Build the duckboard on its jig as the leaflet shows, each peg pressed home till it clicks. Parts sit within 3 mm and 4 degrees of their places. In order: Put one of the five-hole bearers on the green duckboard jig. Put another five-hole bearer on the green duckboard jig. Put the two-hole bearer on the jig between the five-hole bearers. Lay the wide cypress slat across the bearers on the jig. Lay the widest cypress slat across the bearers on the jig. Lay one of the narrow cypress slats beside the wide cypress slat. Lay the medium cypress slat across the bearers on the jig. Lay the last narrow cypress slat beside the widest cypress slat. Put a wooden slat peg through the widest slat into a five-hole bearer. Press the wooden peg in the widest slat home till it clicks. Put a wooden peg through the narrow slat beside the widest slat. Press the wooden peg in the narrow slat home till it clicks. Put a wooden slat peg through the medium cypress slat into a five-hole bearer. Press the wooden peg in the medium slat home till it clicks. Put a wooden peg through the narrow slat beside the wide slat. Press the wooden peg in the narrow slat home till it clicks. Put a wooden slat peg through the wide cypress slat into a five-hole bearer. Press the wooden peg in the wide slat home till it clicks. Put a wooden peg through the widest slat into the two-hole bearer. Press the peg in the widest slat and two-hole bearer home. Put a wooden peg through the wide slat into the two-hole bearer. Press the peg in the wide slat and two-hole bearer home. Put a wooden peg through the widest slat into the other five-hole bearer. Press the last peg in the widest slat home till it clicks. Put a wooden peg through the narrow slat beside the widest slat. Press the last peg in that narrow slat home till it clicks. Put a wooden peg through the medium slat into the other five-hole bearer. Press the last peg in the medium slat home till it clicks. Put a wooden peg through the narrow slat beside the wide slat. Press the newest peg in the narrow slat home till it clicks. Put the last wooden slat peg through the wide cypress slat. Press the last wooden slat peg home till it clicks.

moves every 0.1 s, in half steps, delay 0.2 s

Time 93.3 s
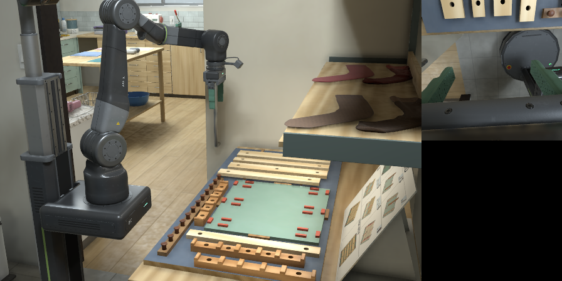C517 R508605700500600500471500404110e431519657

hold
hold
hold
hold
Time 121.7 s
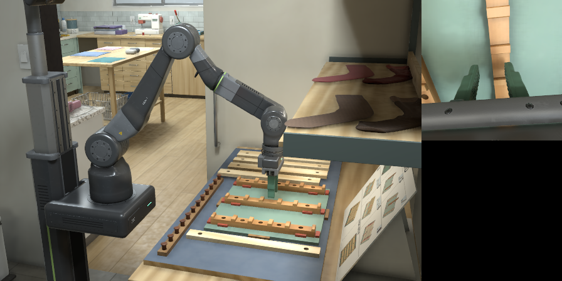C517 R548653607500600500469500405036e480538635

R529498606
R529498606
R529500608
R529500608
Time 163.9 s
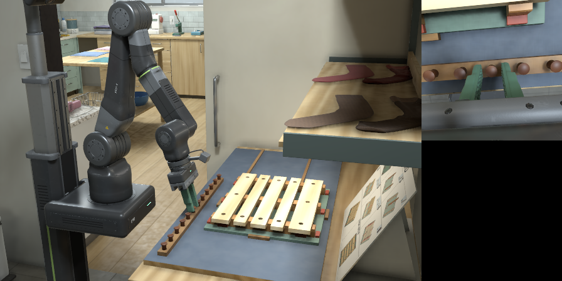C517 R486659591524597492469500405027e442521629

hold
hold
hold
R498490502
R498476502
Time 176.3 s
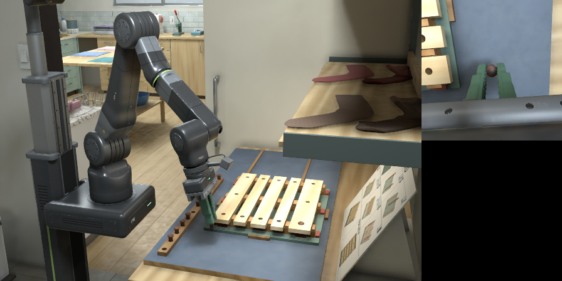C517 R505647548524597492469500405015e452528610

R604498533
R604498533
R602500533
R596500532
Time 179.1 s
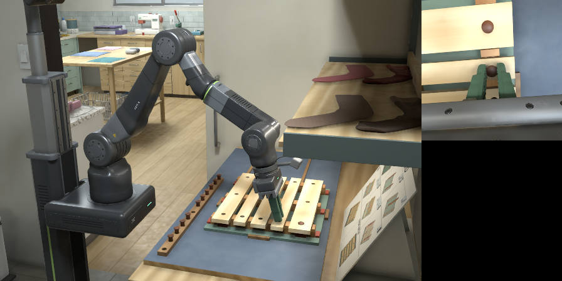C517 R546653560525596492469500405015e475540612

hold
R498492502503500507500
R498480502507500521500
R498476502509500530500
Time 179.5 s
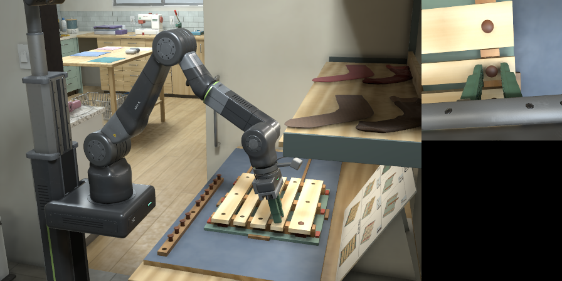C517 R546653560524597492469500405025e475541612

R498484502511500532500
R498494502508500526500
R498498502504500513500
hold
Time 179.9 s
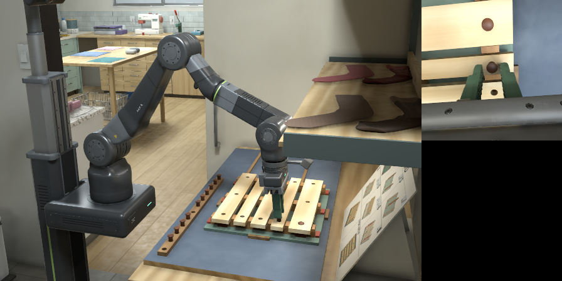C517 R546650560504600499469500405025e481546610

R498496502500500500500
R500498500500500500475
hold
hold
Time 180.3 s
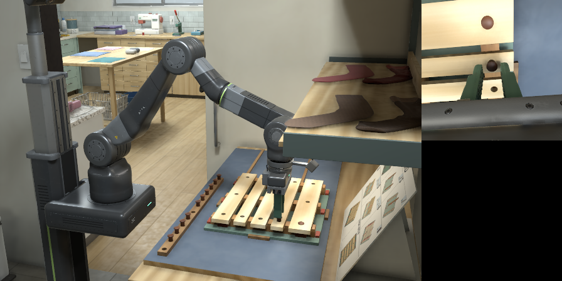C517 R546650560500600500469500405025e482546610

R498498502
hold
hold
R500504502
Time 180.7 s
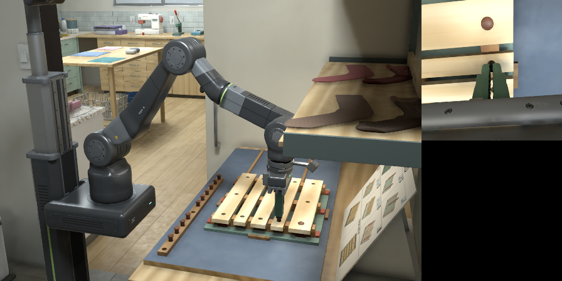C517 R546650560500600500469500405000e482546610

R500514502
R498522502
R498524502
R496534501
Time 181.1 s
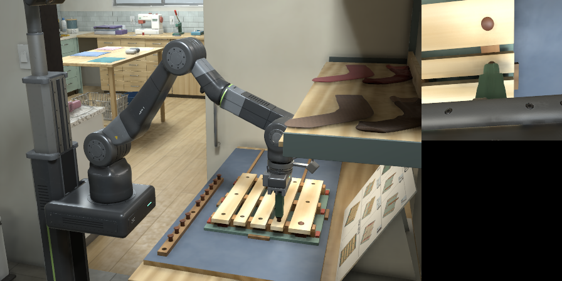C517 R546651561500600500469500405000e482547610

R496540499
R496532499
hold
hold
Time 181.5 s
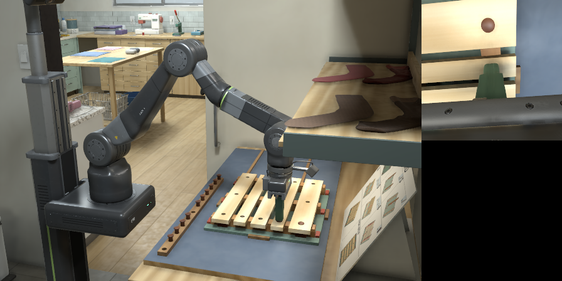C517 R546653561501600500469500405000e483548610

R496518501
R496506501
R496494499500500502500
R494484499500500502527
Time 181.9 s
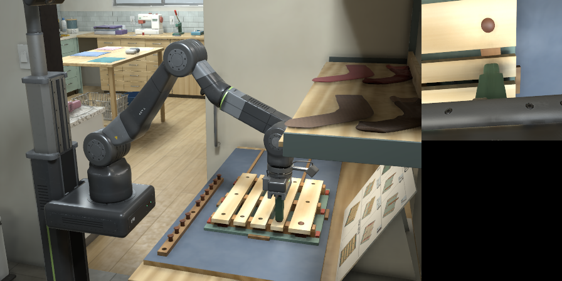C517 R546653561500600500469500405000e483548610

R478482498
R458490495
R431496491
R411498486
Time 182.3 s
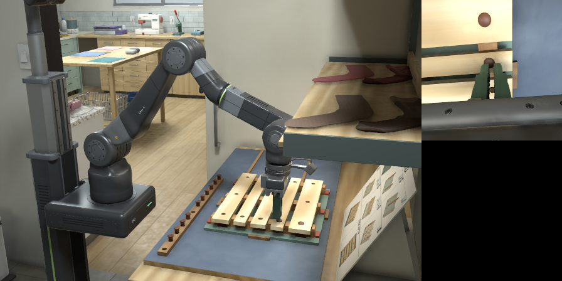C517 R542651560500600500469500405027e480545610

R399498484
R397498483
R397498485
R397500485
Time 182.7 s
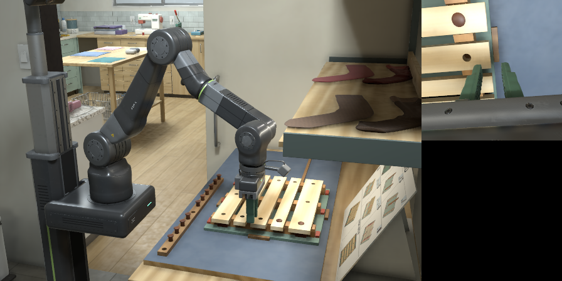C517 R522651556500600500469500405027e469537609

R399500484
R399498484
R397498483
R397500483
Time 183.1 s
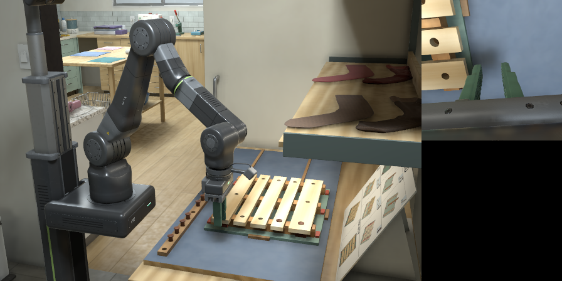C517 R500651553500600500469500405027e457531608

R399506486
R405512487
R427514490
R452512494
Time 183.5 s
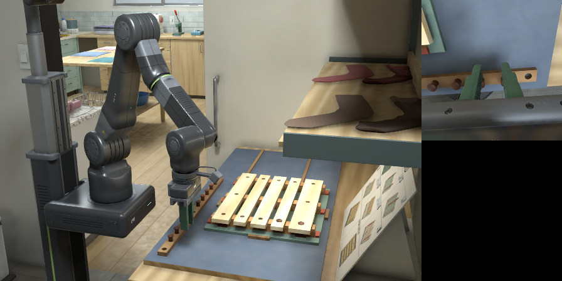C517 R478653549500600500469500405027e448528607

R478506498498500500500
hold
R500498502
hold
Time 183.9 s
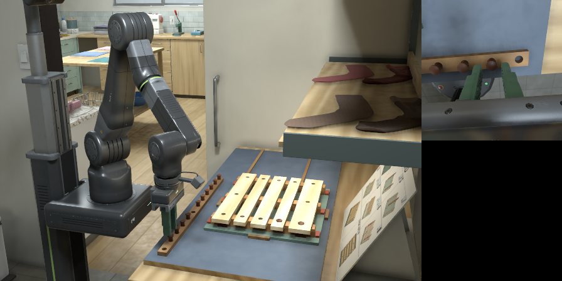C517 R472654548500600500469500405027e445528606

hold
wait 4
R500512502
R502524502
R502524500
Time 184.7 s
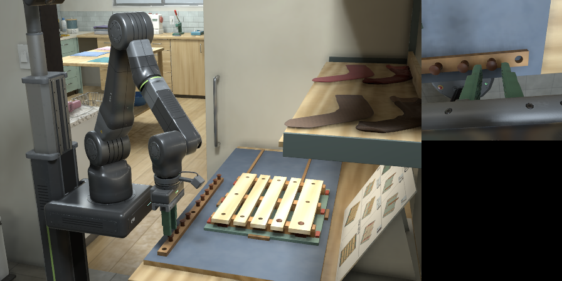C517 R472655548500600500469500405027e446528605

R500514502
R498506502
hold
hold
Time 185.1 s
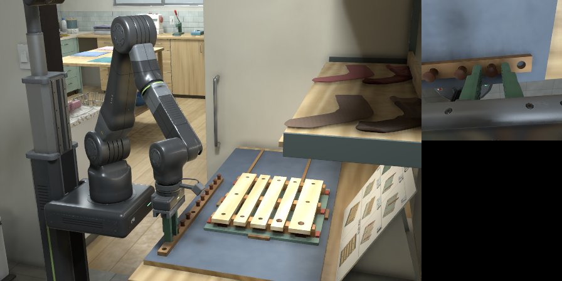C517 R472659548500600500469500405027e448530603

R500498502500500500473
hold
hold
hold
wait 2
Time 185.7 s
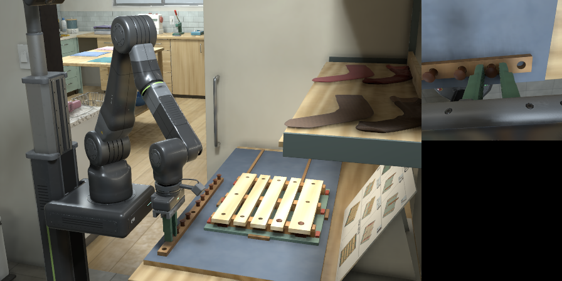C517 R472659548500600500469500405016e448530603

hold
R499486504
R501472504
R519454507
R540446513
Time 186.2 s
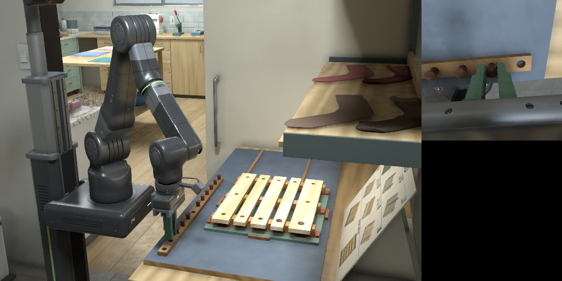C517 R472656548500600500469500405015e447529605

R566456521
R587476526
R597490528
R597498528
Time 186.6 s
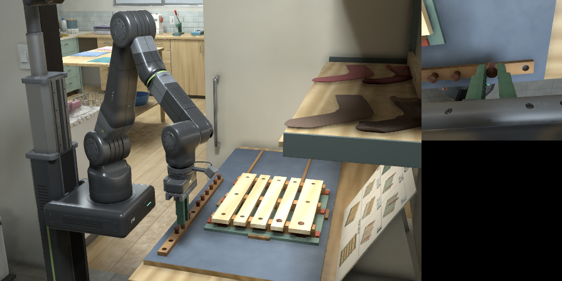C517 R486648552500600500469500405015e449527610

R597500528
R597500528
R597498528
R595498528
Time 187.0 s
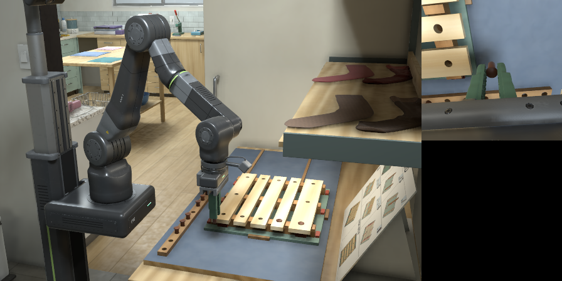C517 R507648557500600500469500405015e459531612

R593500527
R589500527
R569500521
R544500515
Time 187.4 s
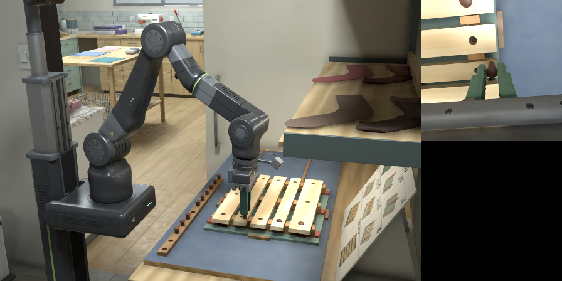C517 R528648563500600500469500405015e470537613

R519500507
hold
hold
hold
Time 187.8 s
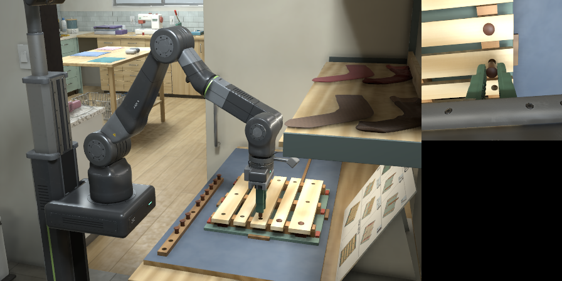C517 R534648565500600500469500405015e473539614

hold
hold
hold
R498498500
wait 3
R500502502
R500508502
R500514502
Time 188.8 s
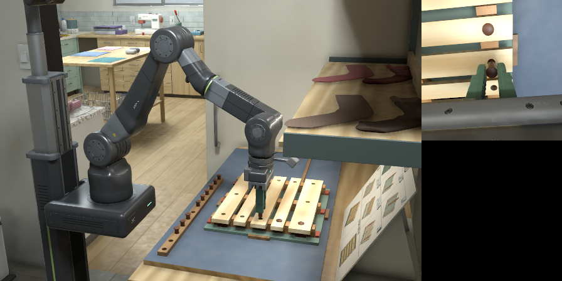C517 R534648564500600500469500405015e473539613

R500516502
R498516502
R498514502
R498514502
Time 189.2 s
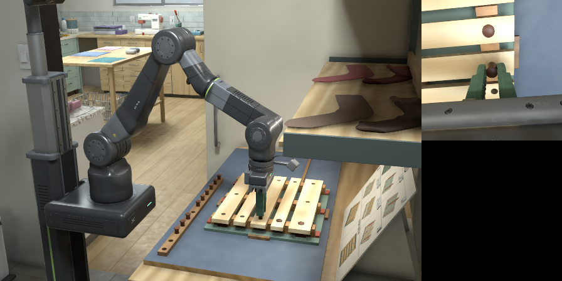C517 R534651564500600500469500405015e475540613

R498514502
R498510502
hold
hold
